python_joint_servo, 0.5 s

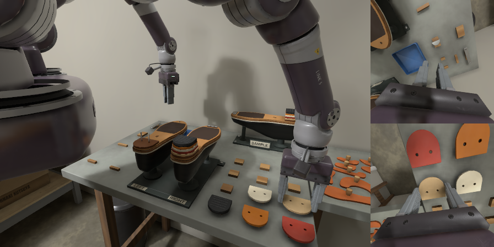R joints 9 72 14 59 1 35 -41, 548 -261 22, 0 1 -100, -52 85 1, 61. L joints 15 38 23 81 0 38 -17, 495 304 179, 0 1 -100, 5 100 1, 24. Torso joints 802. Base. Camera 107 -452 359, 50 80 -32, 85 -53 -1
right.servo_j([0.153, 1.257, 0.249, 1.033, 0.015, 0.607, -0.711])
right.gripper.move(0.061)
left.servo_j([0.255, 0.667, 0.405, 1.409, -0.008, 0.658, -0.297])
left.gripper.move(0.024)
torso.move(0.802)
base.move(0.000, 0.000, 0.000)

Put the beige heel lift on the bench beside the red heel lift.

right.servo_j([0.151, 1.260, 0.254, 1.036, 0.014, 0.596, -0.717])
right.gripper.move(0.073)
left.servo_j([0.255, 0.665, 0.404, 1.409, -0.008, 0.659, -0.297])
